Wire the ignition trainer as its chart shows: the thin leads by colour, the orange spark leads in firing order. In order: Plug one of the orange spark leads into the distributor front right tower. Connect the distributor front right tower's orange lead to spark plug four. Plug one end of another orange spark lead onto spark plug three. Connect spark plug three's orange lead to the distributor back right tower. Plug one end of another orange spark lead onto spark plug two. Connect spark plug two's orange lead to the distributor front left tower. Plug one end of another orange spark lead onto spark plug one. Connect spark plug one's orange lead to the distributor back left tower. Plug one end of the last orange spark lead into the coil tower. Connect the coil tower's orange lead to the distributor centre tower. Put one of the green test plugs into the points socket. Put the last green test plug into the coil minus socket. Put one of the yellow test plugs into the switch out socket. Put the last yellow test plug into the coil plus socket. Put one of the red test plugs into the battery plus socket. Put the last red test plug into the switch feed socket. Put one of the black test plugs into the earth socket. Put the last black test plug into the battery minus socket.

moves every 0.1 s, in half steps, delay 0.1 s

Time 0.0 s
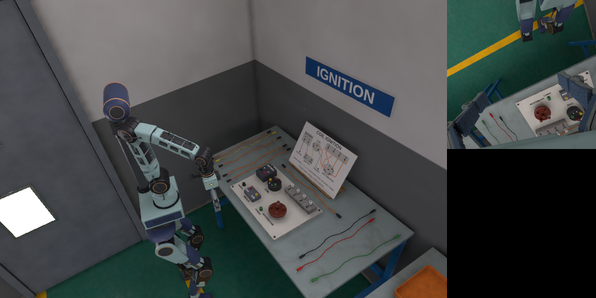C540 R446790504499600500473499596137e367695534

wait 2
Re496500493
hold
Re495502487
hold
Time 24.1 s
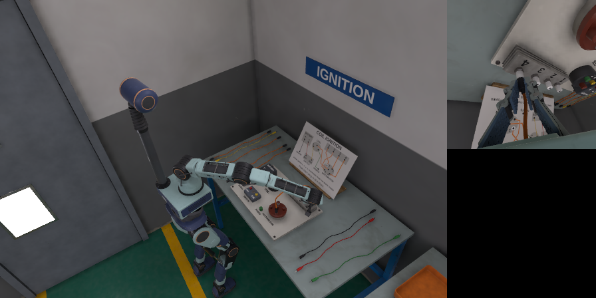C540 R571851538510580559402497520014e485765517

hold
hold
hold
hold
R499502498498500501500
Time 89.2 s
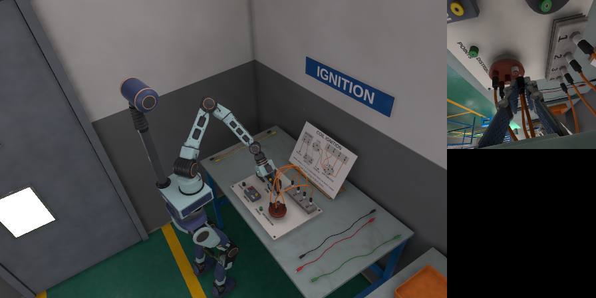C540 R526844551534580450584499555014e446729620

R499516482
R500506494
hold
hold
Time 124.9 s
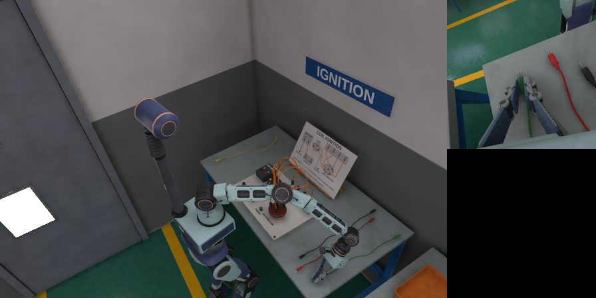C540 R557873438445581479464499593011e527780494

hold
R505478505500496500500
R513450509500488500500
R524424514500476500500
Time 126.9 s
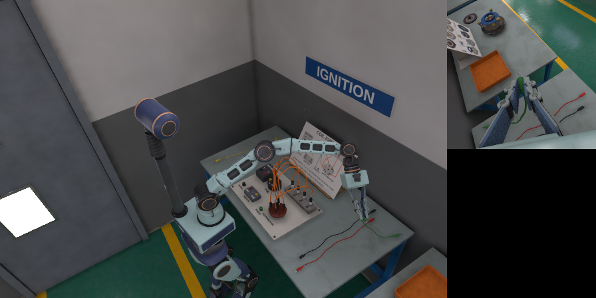C540 R608786462513574434402499479011e512735521

R558386524491452496500
R556388523490452492500
R554386523489452490500
R550382526487452489500
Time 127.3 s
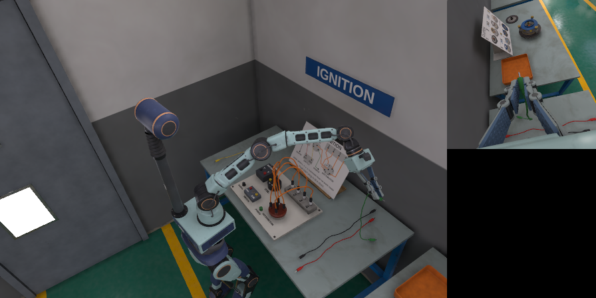C540 R621761467538570439416499446011e508729518

R545386523489454488500
R539396521491462490500
R529410515493470489500
R519440510496482493500
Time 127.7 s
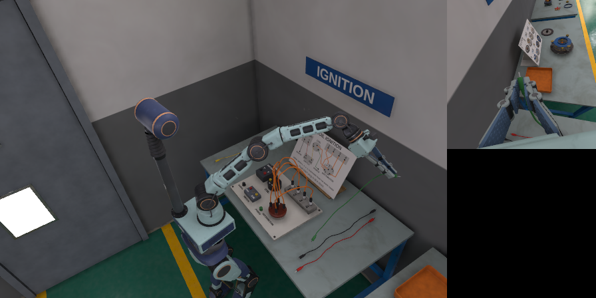C540 R631737473561562451438499422011e506725512

R507460504497490497500
R504480501
hold
hold
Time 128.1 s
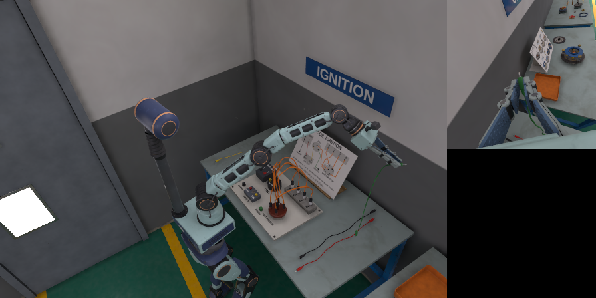C540 R633727474568558455446499416011e508728507

hold
hold
R500492500e497490505
R500478500e497474505
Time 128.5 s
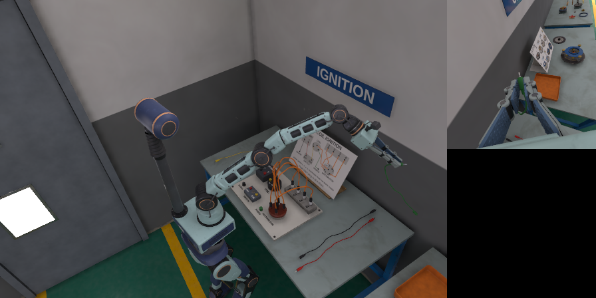C540 R633727474568558455445499416011e509729507

R500462500e500462500
R499456498e500456500
R499462498e498458501
R500474500e498470501
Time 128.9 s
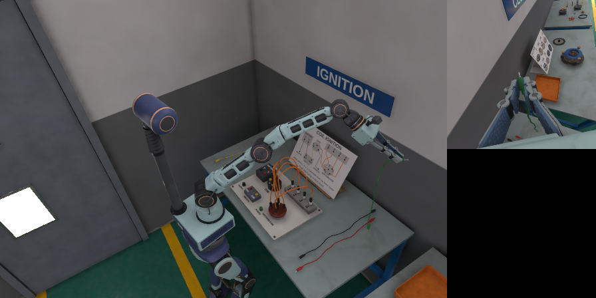C540 R633719474568558455445499416011e509721508

R500488500e498488501
Re500498500
hold
hold
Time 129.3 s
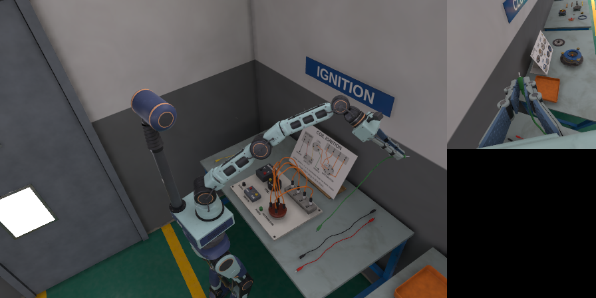C540 R633716474568559455445499416011e509717508

hold
hold
hold
hold
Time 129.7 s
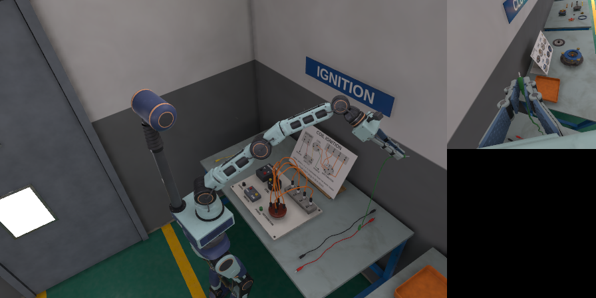C540 R633716474568558455445499416011e509717508

hold
hold
hold
hold
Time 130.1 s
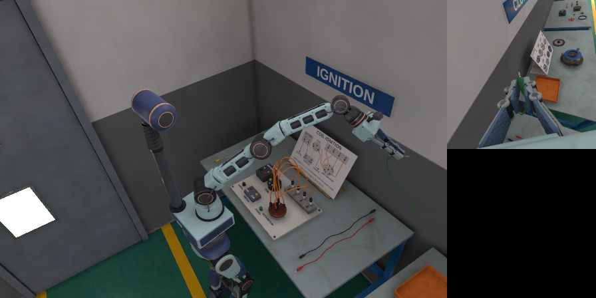C540 R633716474568558455445499416011e509717508

hold
hold
hold
hold
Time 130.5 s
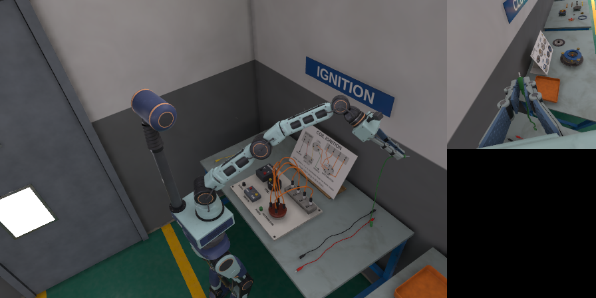C540 R633716474568558455445499416011e509717508

hold
hold
hold
hold
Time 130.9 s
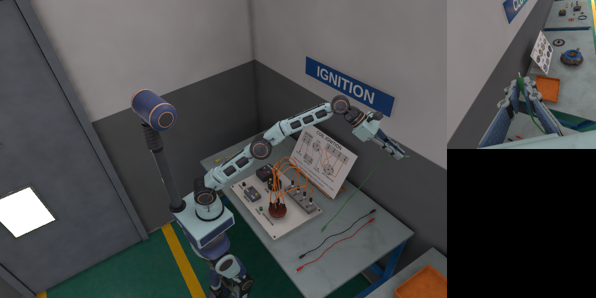C540 R633716474568558455445499416011e509717508

hold
hold
hold
hold
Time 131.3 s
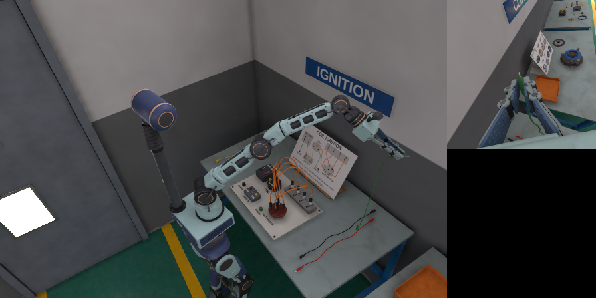C540 R633716474568558455445499416011e509717508

hold
hold
hold
hold
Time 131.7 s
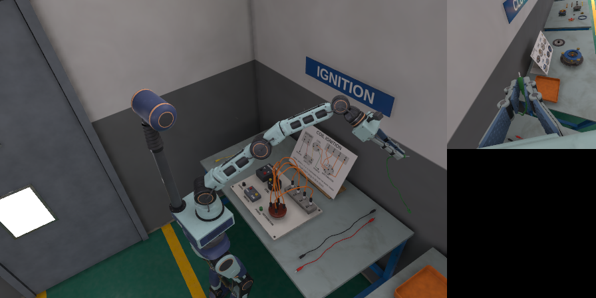C540 R633716474568558455445499416011e509717508

hold
R482486501500502500500
R458472498500504500500
R430462493502506501500
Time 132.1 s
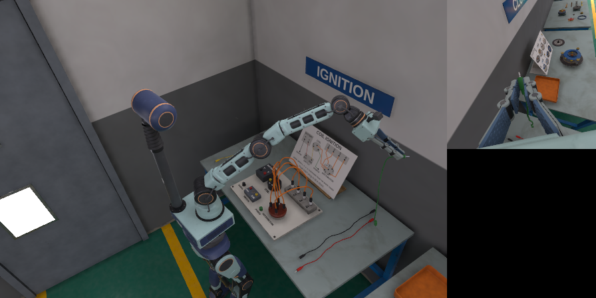C540 R633716474568559455445499416011e507715509

R409466484503510503500
R391468477503512505500
R376468477504514507500
R368470477506514509500
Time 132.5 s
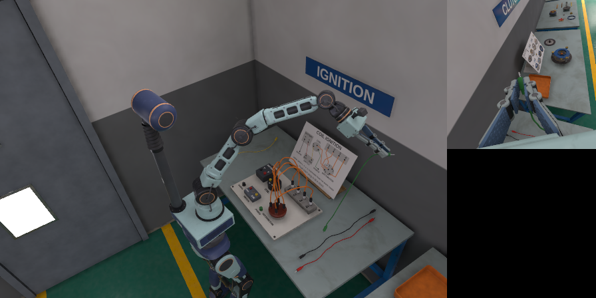C540 R617709471565559452441500419011e487698514

R366474477506514509500
R365476481507514511500
R367478489509514510500
R365480496509514512500
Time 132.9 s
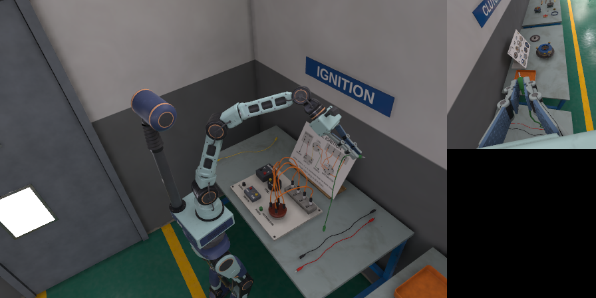C540 R585701466557564449433500426011e463687511

R366482500509512512500
R366486510512512513500
R367488522514510513500
R369490538514508515500
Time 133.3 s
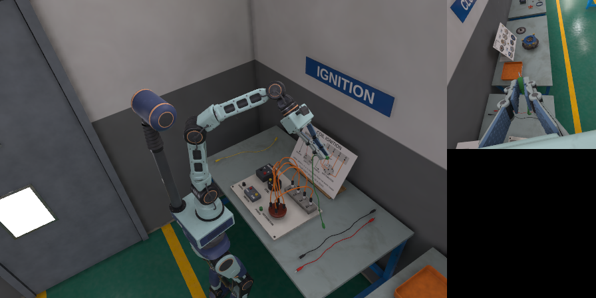C540 R556697466548571449427500432011e442683502

R374494549517506516500
R383500568517504518500e458508466
R394506584520502520500
R406510599520498520500
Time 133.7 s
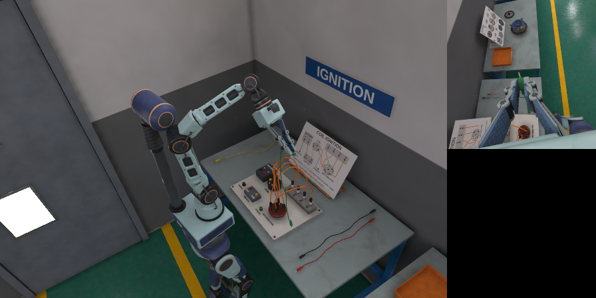C540 R529696476540580456425501434011e427684492

R417514610520496520500
R430518620520496520500
R442522625520494520500
R451526629520494520500
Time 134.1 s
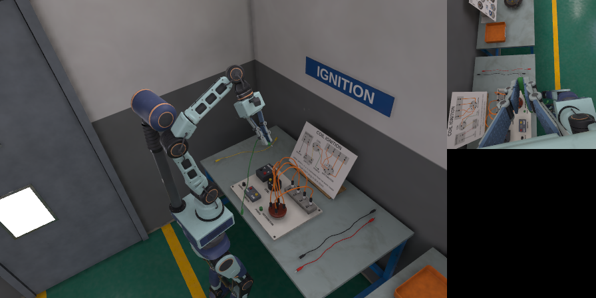C540 R512698495531589466426500433011e424685489

R457526629520494520500
R464528631520494520500
R469530634519496518500
R475532633517498518500
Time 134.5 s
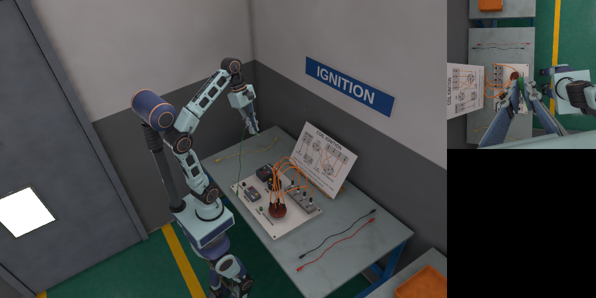C540 R501704526519596481429500429011e428684494

R477534634517498516500
R480538637517498516500
R483538635517500516500
R485540634518504514500
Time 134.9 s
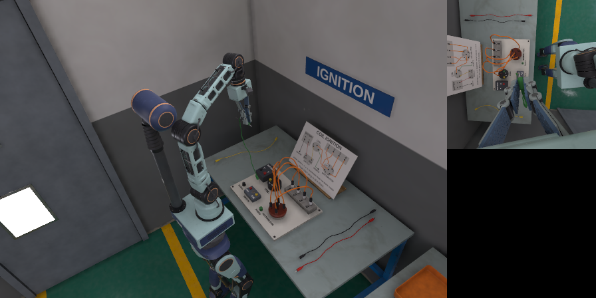C540 R496711550509599490430499429011e436683502

R487542632516508514500
R487544634516510514500
R489546633516514512500
R489550631517520510500
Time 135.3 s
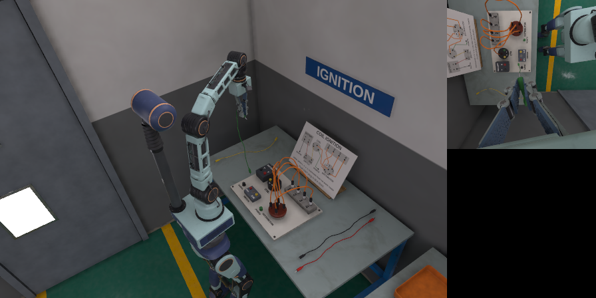C540 R492721581498600501426499432011e445684514

R488552627517526510500
R486556621515534509500
R487560617514542507500
R484560603512548505500
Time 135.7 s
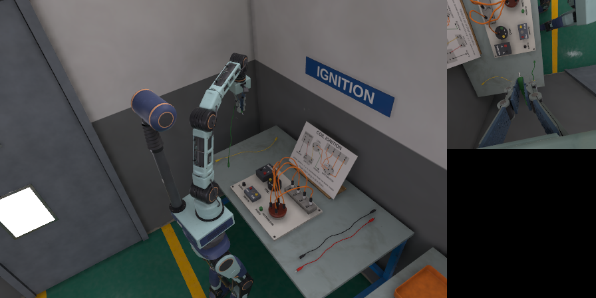C540 R489732608493599511414500448011e451686526

R481558588509554504500
R485556568509558502500e485504522
R486554555506560500500
R484552541504560501500
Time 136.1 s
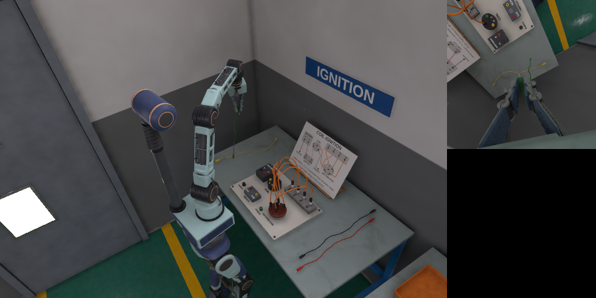C540 R485745626497598519401500484011e451688533

R488552532502560501500
R489550521502558501500
R489548513502558499500
R489548505502558499500
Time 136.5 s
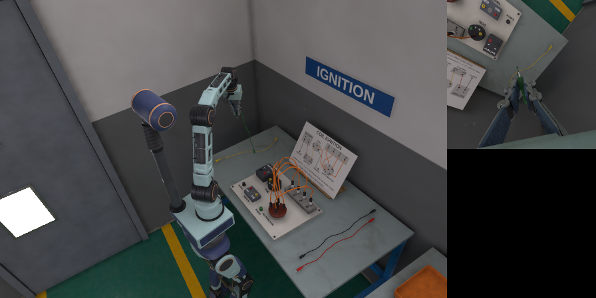C540 R482756633506598520404500528011e448689536

R489548499501558502500
R492550492501560502500
R494550485502558499500
R494552477502558499500
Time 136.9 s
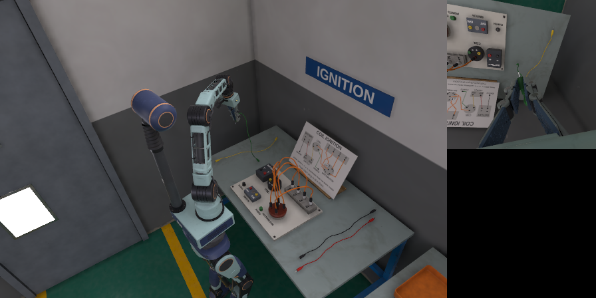C540 R480765633513598516422500562011e445689538

R496552470502558499500
R499556463503560497500
R499560457503558495500
R503564448502558493500
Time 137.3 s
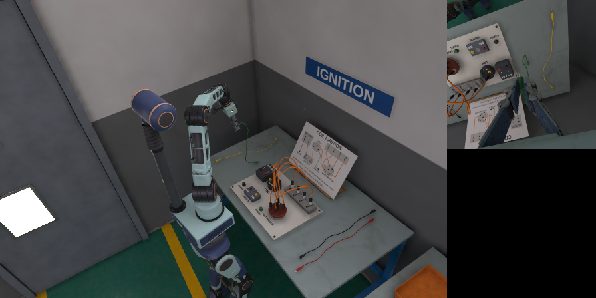C540 R480779626521597509461499592011e442689537

R507566440502554491500
R510572429501552487500
R513574422500548484500
R515578415497544480500
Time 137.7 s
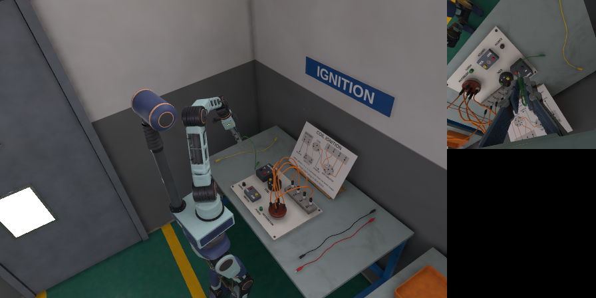C540 R481793613530595500501499600011e439688536

R520580412496540478500e475508521
R522580410494534477500
R523582405492530475500
R527582404489526474500
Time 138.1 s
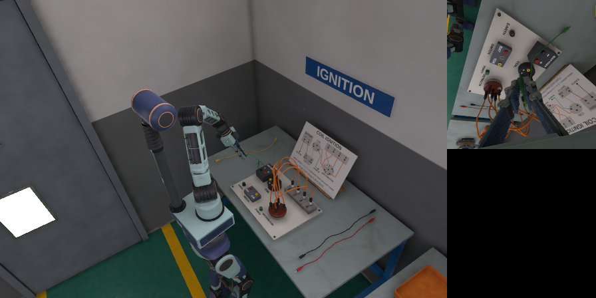C540 R485810594544589487530499595011e435690540

R527584404489522474500
R528586402487520474500
R529586404487516474500
R527588406487512474500
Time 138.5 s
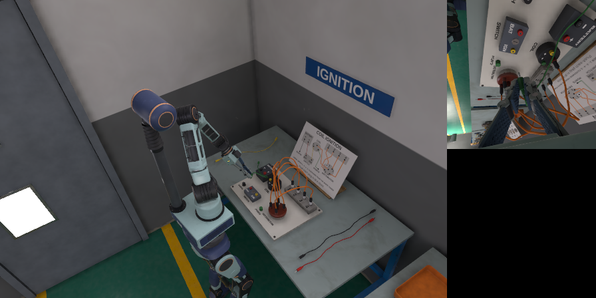C540 R491826575555579473545499589011e427699555

R524588411486508477500e427624602
R520580425487506481500e419636585
R516572442490504486500e419636562
R511558464496502491500e437610537
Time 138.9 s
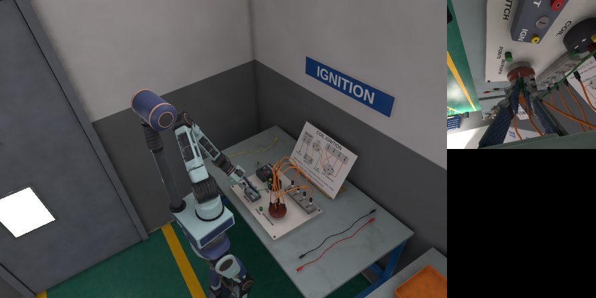C540 R498847553567562459552499585011e411725576

R507544480498500494500e462580522
R502524491e484538508
Re496510501
hold
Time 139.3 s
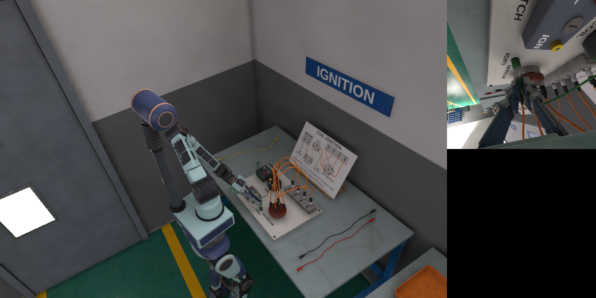C540 R500856548570557457553499585011e402743582

hold
hold
R499504498
R498508499e492514502
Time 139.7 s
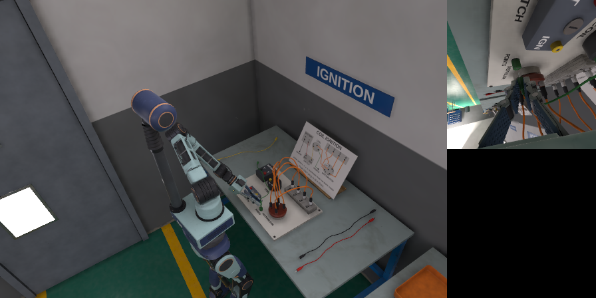C540 R499856548570557457553499585011e402743582

R498510501e488518501
R499510502e494516502
R500510500e499514502
R500510500e497514503
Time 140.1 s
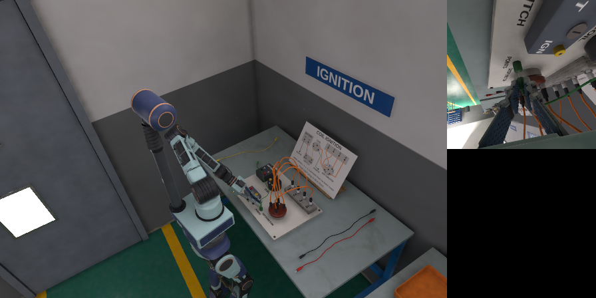C540 R499858548570557457553499585011e400746582

R500512500e501514504
R500512500e501514504
R500514500e501512504
R500514500e497516503
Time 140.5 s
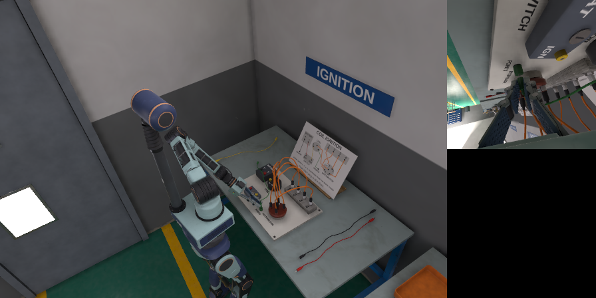C540 R499860548570557457553498585011e400748583

R500518500e497520503
R500520500e497522503
R500520500e501518504
R500520500501500504500e503516505
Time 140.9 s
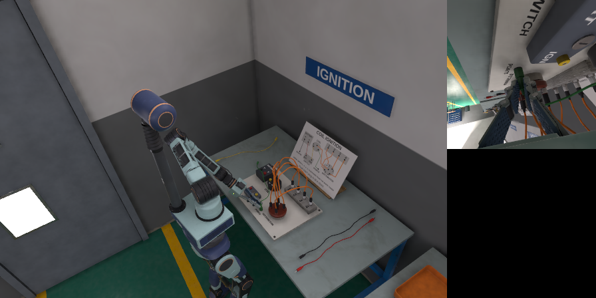C540 R499862548571556457553498585011e398752583

R500526500
R500500500501500502500
R500500500502500506500
hold
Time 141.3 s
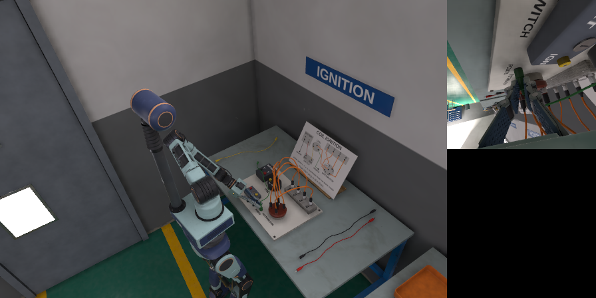C540 R499862548572555457553498585011e396753583

hold
hold
R500500500500500500500
R500500500501500502500
R500498500
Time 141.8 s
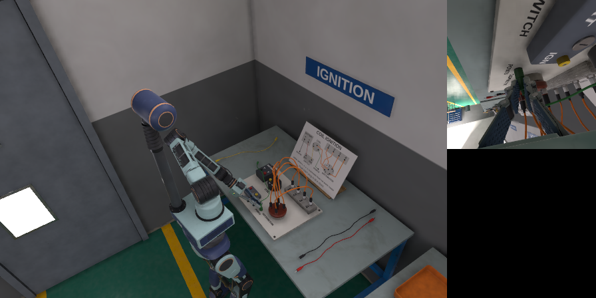C540 R499862548570556457553499585011e398752583

hold
hold
R500498500500500500512
hold
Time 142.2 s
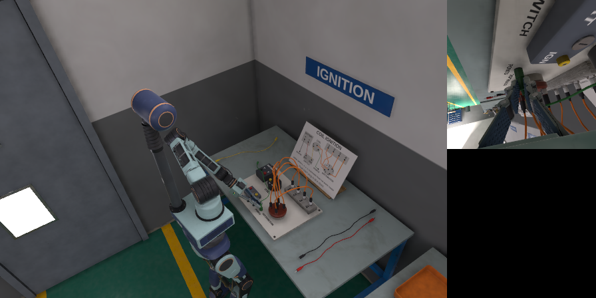C540 R499862548570557457553499585011e398751583

R498498501
hold
hold
hold
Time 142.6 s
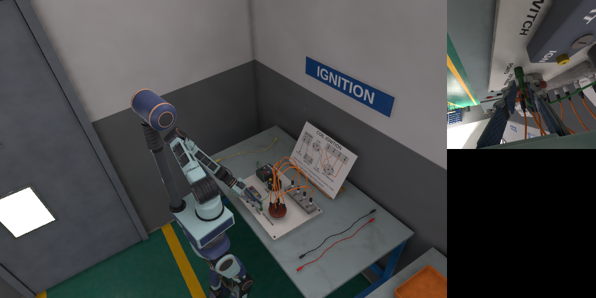C540 R499862548570557457553499585023e398750583

R487484512501502502500
R476462525503506503500e519432485
R483438538506514509500
R499424544510522516500
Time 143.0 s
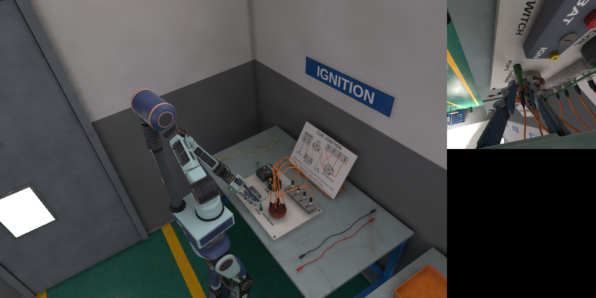C540 R496856552567559456555499583023e400743581

R520420553518532522500
R535422561525540526503
R535444578530542529500
R521466596535540530504
